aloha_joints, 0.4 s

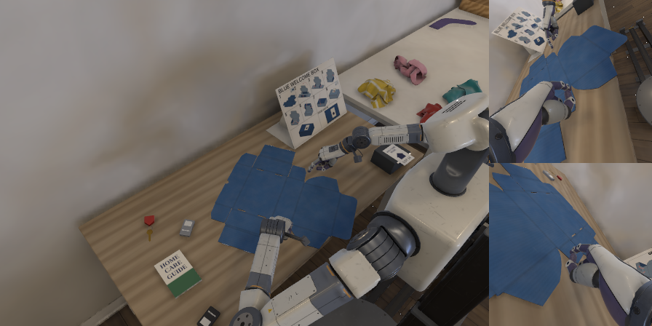R joints 39 61 -64 102 69 -34 -8, 516 -243 39, 5 6 -100, 72 69 8, 0, tips 32 78 94, 28 109 121, 5 40 64, -10 37 59, -22 37 54. L joints 25 58 -56 123 57 -50 -9, 388 150 49, 0 1 -100, -46 89 1, 0, tips 32 -78 95, 29 -110 121, 5 -40 64, -10 -38 59, -22 -37 54. Torso joints 731. Base. Camera -38 720 1169, 52 -47 -72, -66 -75 1
[0.441, 1.008, -0.973, 2.140, 0.995, -0.869, -0.156, 0.00, 0.032, -0.078, 0.095, 0.029, -0.110, 0.121, 0.005, -0.040, 0.064, -0.010, -0.038, 0.059, -0.022, -0.037, 0.054, 0.680, 1.067, -1.124, 1.775, 1.206, -0.589, -0.148, 0.00, 0.032, 0.078, 0.094, 0.028, 0.109, 0.121, 0.005, 0.040, 0.064, -0.010, 0.037, 0.059, -0.022, 0.037, 0.054, 0.731, 0.000, 0.000, 0.000]

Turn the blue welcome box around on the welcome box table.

[0.409, 0.969, -0.999, 2.074, 0.960, -0.816, -0.196, 0.00, 0.032, -0.078, 0.095, 0.028, -0.110, 0.122, 0.005, -0.040, 0.064, -0.010, -0.038, 0.059, -0.022, -0.037, 0.054, 0.650, 1.035, -1.138, 1.727, 1.194, -0.549, -0.176, 0.00, 0.033, 0.078, 0.094, 0.028, 0.109, 0.121, 0.005, 0.040, 0.064, -0.010, 0.037, 0.058, -0.022, 0.038, 0.054, 0.731, 0.000, 0.000, 0.000]
